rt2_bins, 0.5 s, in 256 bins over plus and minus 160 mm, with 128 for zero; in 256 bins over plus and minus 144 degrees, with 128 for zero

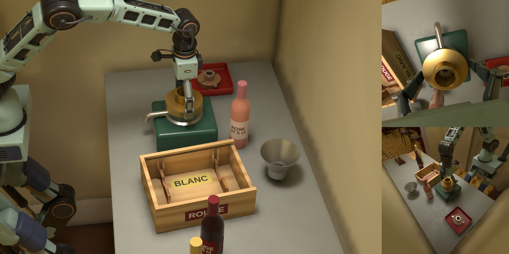R 574 8 131, -1 0 -100, -8 100 0, 127. Base. Camera 407 -1457 1373, 9 73 -67, 99 -12 1

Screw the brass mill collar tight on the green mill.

0 128 128 128 128 128 128 94 128 128 128
